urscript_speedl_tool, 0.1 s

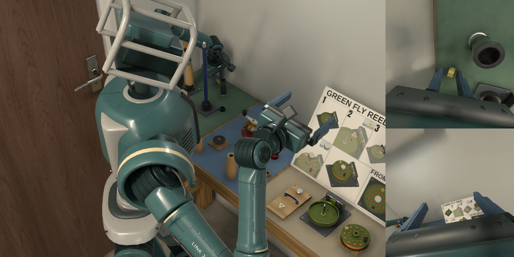R 229 780 962, 67 7 74, 72 14 -68, 110. L 47 1309 1833, 8 96 26, -81 21 -54, 32. Base. Camera 1336, -3 65 76, 100 4 0

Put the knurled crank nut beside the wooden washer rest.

speedl(in_tool([0.000, 0.000, 0.000, 0.00, 0.00, 0.00]), a=5) # right
rq_move(0) # right
speedl(in_tool([0.009, 0.010, 0.018, 0.00, 0.00, 0.00]), a=5) # left
rq_move(181) # left
set_base([0.000, 0.000, 0.00])
